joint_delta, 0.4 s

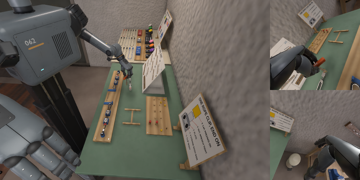R joints 27 50 8 138 55 -115 40, 477 -282 532, 0 0 -100, 100 0 0, 96, tips 17 -13 122, 29 106 123, 6 107 125, -18 107 121. L joints -67 36 13 134 47 -32 -12, 220 425 153, 0 0 -100, -100 8 0, 9, tips 17 -35 124, 25 -61 124, 6 -60 124, -13 -42 56. Torso joints 863. Base. Camera 671 -299 794, -34 65 -68, 88 47 2

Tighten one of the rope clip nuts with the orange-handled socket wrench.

R499500499500499501501500 L501308675470772299102491t503480492i499509497m500510496r500500500 T501 B500500500
